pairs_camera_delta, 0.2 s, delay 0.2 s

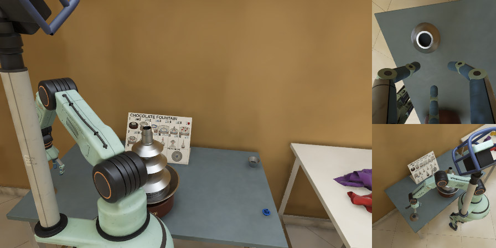R -667 238 1147, -3 88 48, 68 -33 66, 64, tips 0 -40 146, 35 20 147, -35 20 147. Base. Camera 913, 4 -88 -47

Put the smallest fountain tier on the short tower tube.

position x=-58 y=+56 z=+18 rotation rx=+0.0 ry=-2.4 rz=-0.9 grip=+1 thumb thumb_x=+0 thumb_y=+0 thumb_z=+0 index index_x=+0 index_y=+0 index_z=+0 middle middle_x=+0 middle_y=+0 middle_z=+0 | base forward=+0 left=+0 turn_left=+0.0
